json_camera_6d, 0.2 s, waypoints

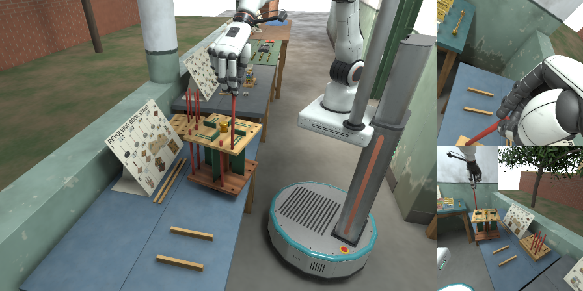R 51 -184 865, 1 85 52, -56 43 -70, 0, tips 22 56 176, 34 77 178, 9 75 177, -14 60 80, -31 60 72. Base. Camera 816, -1 -84 -55
{"arm": {"position": [0.051, -0.184, 0.865], "rotation": [0.825, 0.285, -0.488, -0.564, 0.435, -0.702], "gripper": 0.000, "thumb": [0.022, 0.056, 0.176], "index": [0.034, 0.077, 0.178], "middle": [0.009, 0.075, 0.177], "ring": [-0.014, 0.060, 0.080], "little": [-0.031, 0.060, 0.072]}, "base": [0.000, 0.000, 0.000]}

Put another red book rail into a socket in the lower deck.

{"arm": {"position": [0.050, -0.180, 0.868], "rotation": [0.825, 0.285, -0.488, -0.565, 0.433, -0.702], "gripper": 0.000, "thumb": [0.023, 0.065, 0.173], "index": [0.033, 0.071, 0.177], "middle": [0.008, 0.072, 0.176], "ring": [-0.014, 0.060, 0.080], "little": [-0.030, 0.059, 0.073]}, "base": [0.000, 0.000, 0.000]}
